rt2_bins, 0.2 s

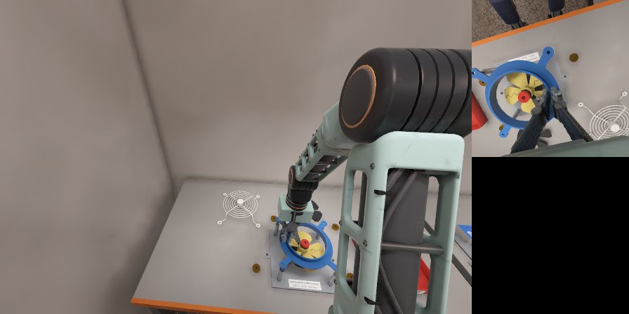R 419 5 940, 0 0 -100, -1 100 0, 4. Base. Camera 8 144 1575, 81 9 -59, 11 -99 0

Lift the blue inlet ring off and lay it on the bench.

0 127 134 166 128 128 128 255 128 128 128
